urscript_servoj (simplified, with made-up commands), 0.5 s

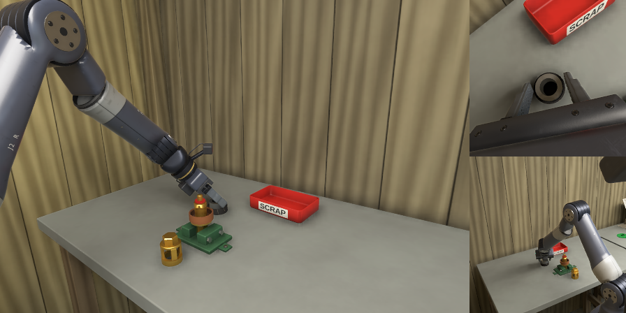R joints 5 43 86 -56 28 -98, 635 -134 39, 48 -43 -76, -65 -76 1, 57. Torso joints 446. Base. Camera -58 -477 374, 89 37 -27, 37 -93 -3
servoj([0.0832, 0.7553, 1.5064, -0.9850, 0.4839, -1.7120])
rq_move(124)
set_torso([0.446])
set_base([0.000, 0.000, 0.0000])

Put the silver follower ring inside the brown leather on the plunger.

servoj([0.0821, 0.7513, 1.5043, -0.9747, 0.4889, -1.7232])
rq_move(166)
